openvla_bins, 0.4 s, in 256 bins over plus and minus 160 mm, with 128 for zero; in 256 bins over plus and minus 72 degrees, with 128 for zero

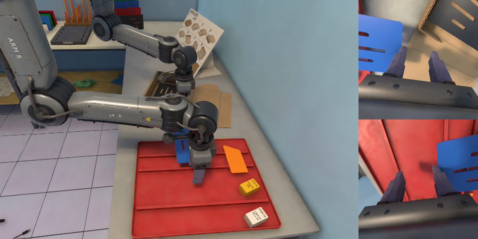R 50 157 675, -5 77 64, -11 -64 76, 56. L 10 -70 931, -5 74 67, -12 -68 73, 46. Base. Camera 657, 5 -75 -66

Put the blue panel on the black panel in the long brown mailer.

95 83 178 128 134 133 163 117 83 179 127 134 133 136 128 128 128
